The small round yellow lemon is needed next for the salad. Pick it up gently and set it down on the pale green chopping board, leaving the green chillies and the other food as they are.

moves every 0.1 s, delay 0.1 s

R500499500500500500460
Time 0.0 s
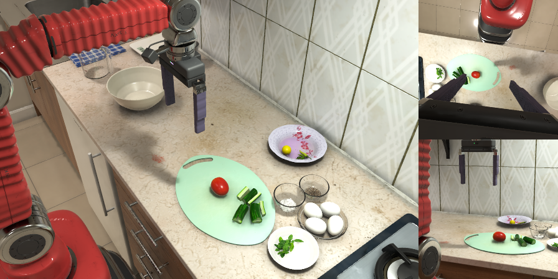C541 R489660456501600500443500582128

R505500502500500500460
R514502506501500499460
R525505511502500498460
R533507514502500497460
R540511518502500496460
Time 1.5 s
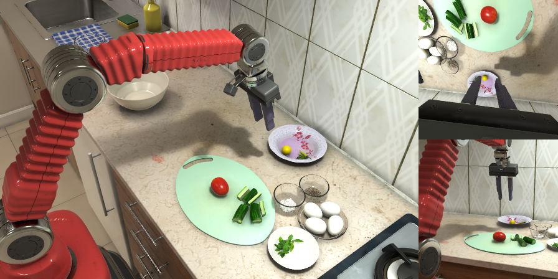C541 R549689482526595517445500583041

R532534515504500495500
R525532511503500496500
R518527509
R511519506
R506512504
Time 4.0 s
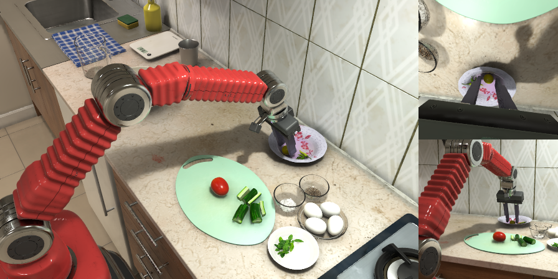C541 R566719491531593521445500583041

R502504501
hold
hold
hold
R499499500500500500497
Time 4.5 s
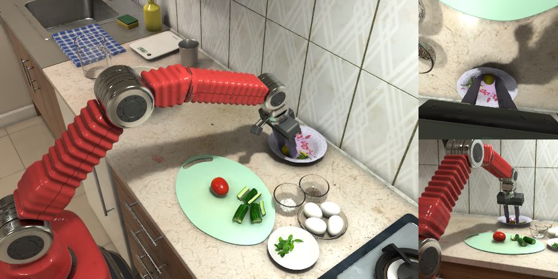C541 R567721492532593521445500583041

hold
hold
R500498499500500500497
hold
R500499500500500500497
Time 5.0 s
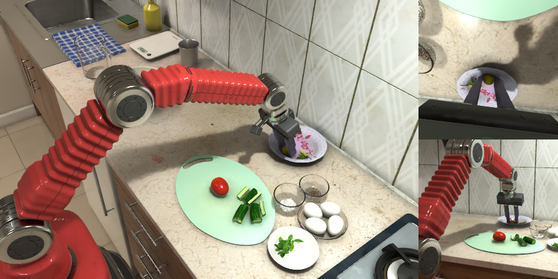C541 R567721492531593521445500583035

hold
R499499500500500500497
hold
R500498499500500500497
hold
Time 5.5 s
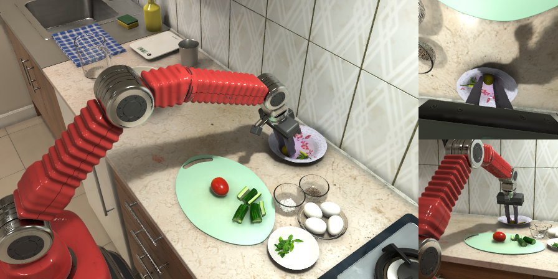C541 R567721492531593521445500583028

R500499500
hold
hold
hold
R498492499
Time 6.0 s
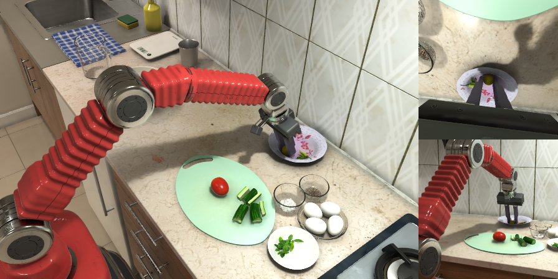C541 R567721492531593521445500583028

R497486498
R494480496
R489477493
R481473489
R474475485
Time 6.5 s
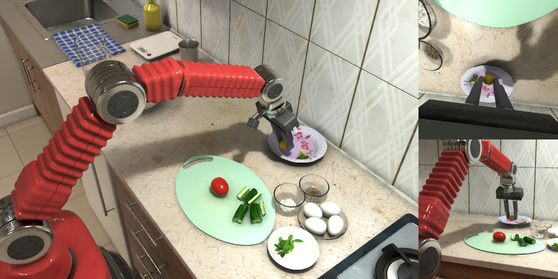C541 R563712489532593521445500583031

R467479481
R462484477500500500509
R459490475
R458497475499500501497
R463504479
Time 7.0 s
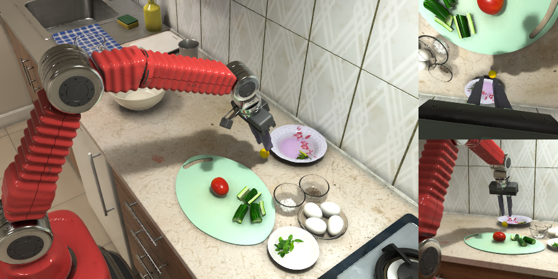C541 R544704478532592521445500583026

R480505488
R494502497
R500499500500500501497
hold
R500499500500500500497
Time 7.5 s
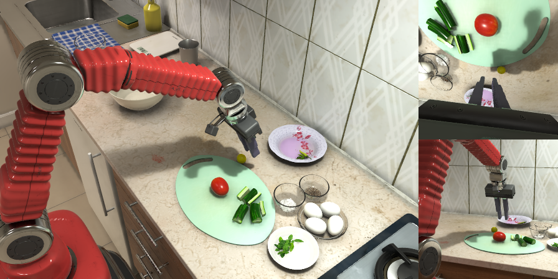C541 R536706473531593521445500583022

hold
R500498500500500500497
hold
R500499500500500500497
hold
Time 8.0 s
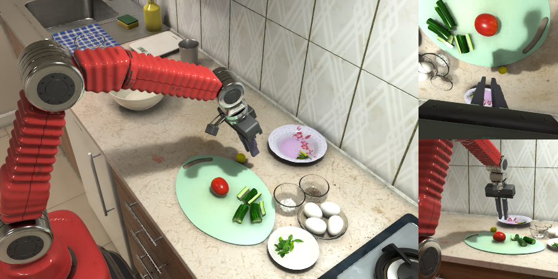C541 R536706474531593521445500583013

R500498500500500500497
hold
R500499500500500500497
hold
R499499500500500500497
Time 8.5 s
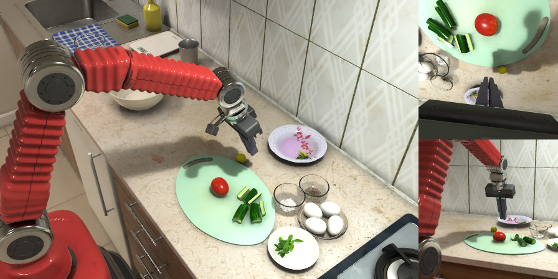C541 R536706474531593520445500583004

R499498500500500500539
R498498501500499500500
R496499503499497501500
R494500505499494502500
R492500506498492502500
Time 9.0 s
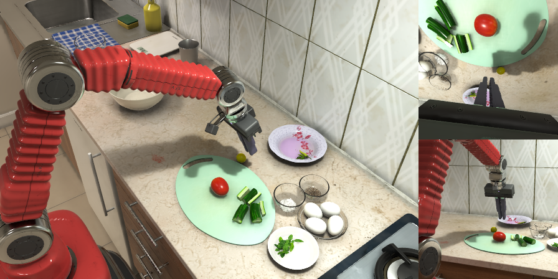C541 R535706475530593521442500582012

R490501508497488503500
R488503509496486504500
R489505508496486504500
R490505507497487504500
R492505506498489503500
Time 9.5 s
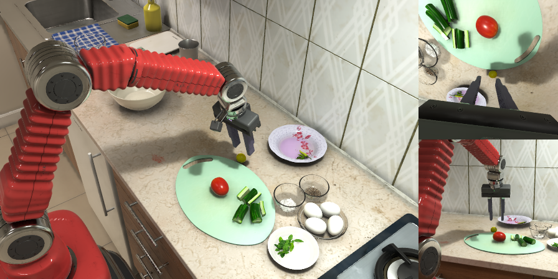C541 R529709479518596520423501564043

R495504504498493502500
R497503502499496502500
R498502501500498501500
R499500500500499500500
hold
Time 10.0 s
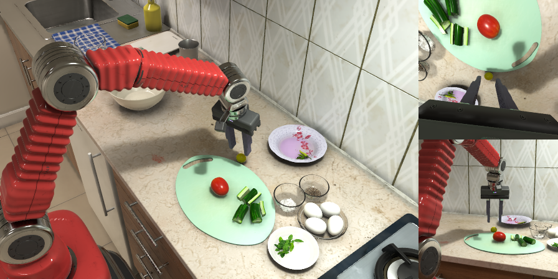C541 R528711481514597520418500558043

hold
R501506502
R501514504
R502519505
R502520505
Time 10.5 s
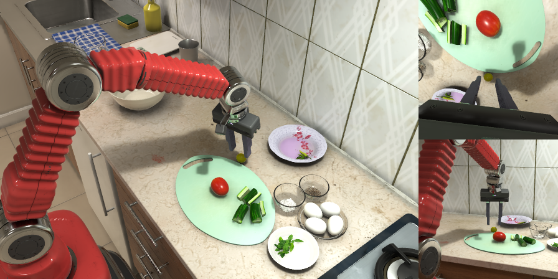C541 R528716482514597520418500558043

R502518504
R502514502
R502509501
R501505501
R500502501
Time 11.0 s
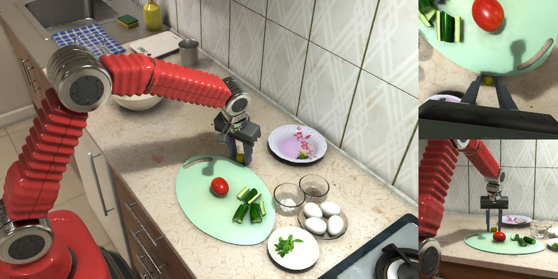C541 R529723484514597520418500558043

hold
hold
hold
R500498499500500500497
R500498500500500500496
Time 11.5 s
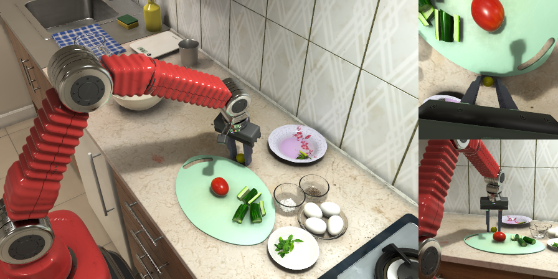C541 R529724484514597520418500558043

hold
hold
R500499499500500500497
hold
R499499500500500500497
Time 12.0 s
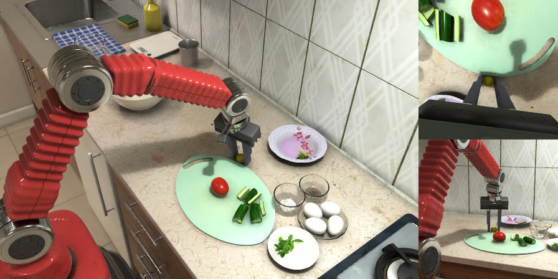C541 R530724484514597520418500558036

R499499500
R500499500500500500497
hold
R500499500500500500497
hold
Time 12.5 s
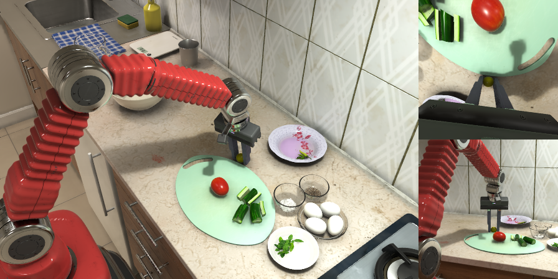C541 R529724484514597520418500558029

hold
hold
hold
hold
R499492499
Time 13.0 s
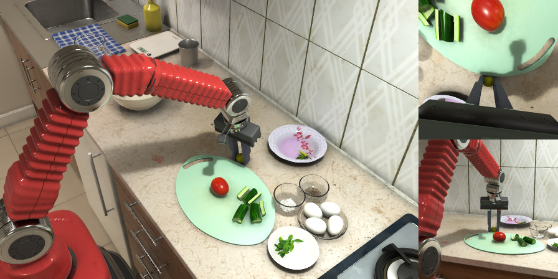C541 R529724484514597520418500558029

R498485498
R496479495
R493476491
R486475484
R479480478
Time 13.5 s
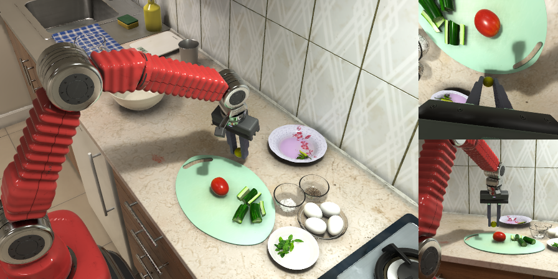C541 R527715481514597520418500558029

R478494476
R481509479
R487518486
R492518492
R497514497
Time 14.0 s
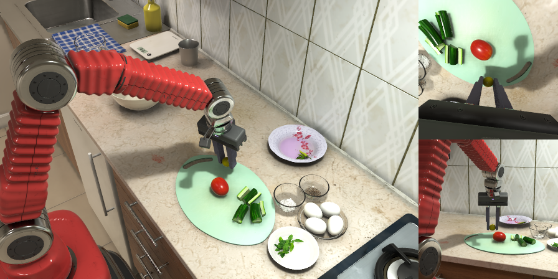C541 R517718470514597520418500558029

R499508499
R499503499
hold
R500499500
hold
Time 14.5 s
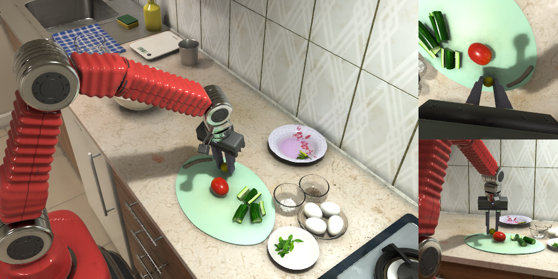C541 R517720470514597520418500558029

hold
hold
R500500500
R500501500
R499502500
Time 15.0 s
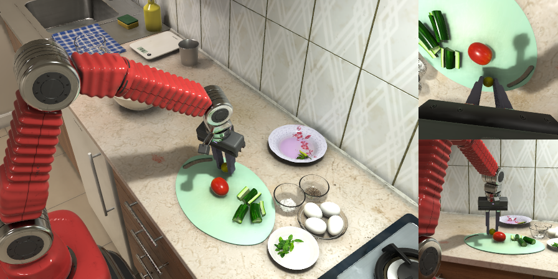C541 R517721470514597520418500558029

R499502500
R500502500
R500502500
R500501499
R500501499
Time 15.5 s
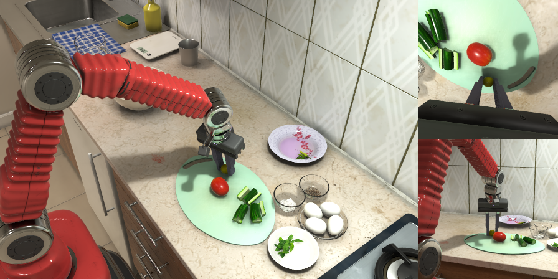C541 R517722470514597520418500558029

R500502500
R500498500
hold
hold
hold
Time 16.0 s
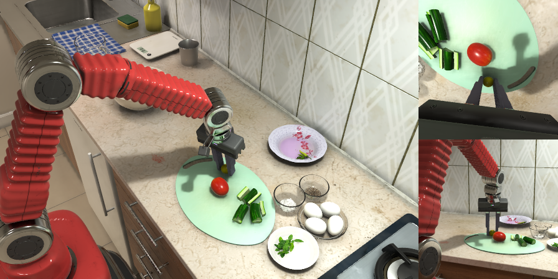C541 R517722470514597520418500558029

hold
hold
R499499500500500500524
hold
R500499500
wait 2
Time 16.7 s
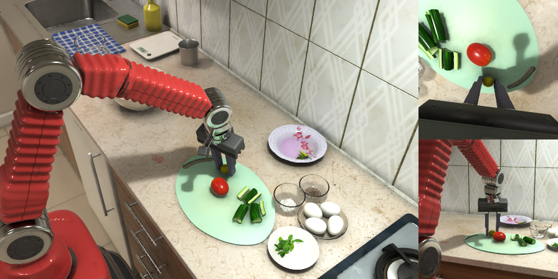C541 R517722470514597520418500558039

hold
R500498500
R499493499
R499487498
R499478498
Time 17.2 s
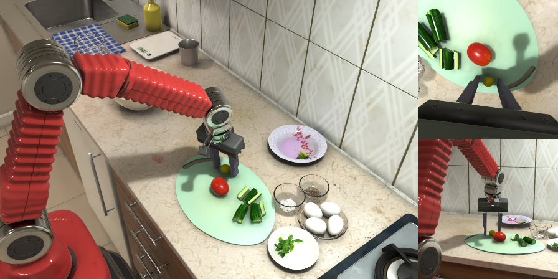C541 R517721470514597520418500558053

R498470498
R497460497
R497455496
R497456496
R498462496
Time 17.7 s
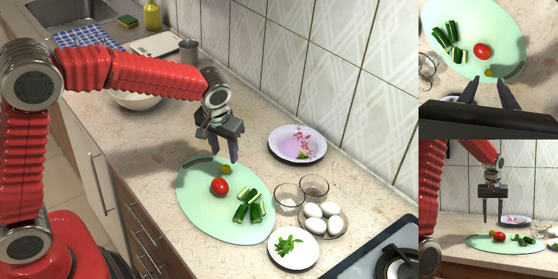C541 R516702468514597520419500558053

R498471497
R499479498
R499489499
hold
R500499500
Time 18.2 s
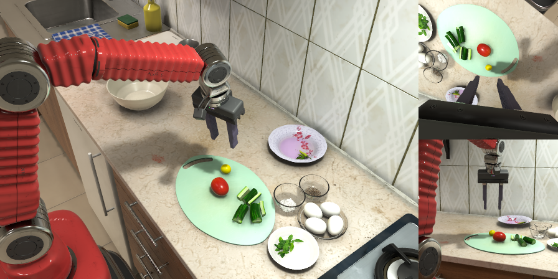C541 R515690467514597520419500558053

hold
hold
hold
hold
hold
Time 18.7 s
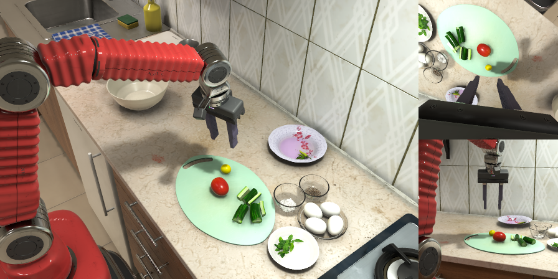C541 R515690467514597520419500558053

hold
hold
hold
hold
hold
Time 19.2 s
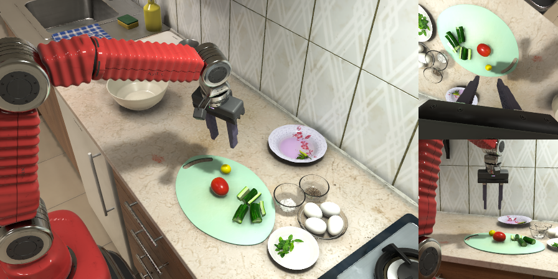C541 R515690467514597520419500558053

done
